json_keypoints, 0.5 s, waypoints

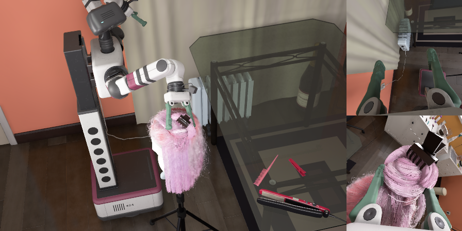R 274 -671 455, -7 -76 -65, -90 -23 36, 82. L 242 275 390, 61 23 -76, 31 -95 -5, 100. Camera 103 -1739 1480, 10 74 -67, 98 -19 -6
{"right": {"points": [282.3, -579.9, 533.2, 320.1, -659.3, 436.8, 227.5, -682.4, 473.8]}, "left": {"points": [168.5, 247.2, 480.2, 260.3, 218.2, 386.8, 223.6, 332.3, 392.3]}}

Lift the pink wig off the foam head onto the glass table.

{"right": {"points": [282.0, -581.4, 542.1, 316.0, -661.6, 447.3, 231.4, -682.8, 481.0]}, "left": {"points": [168.5, 247.4, 480.2, 260.3, 218.3, 386.8, 223.6, 332.5, 392.3]}}
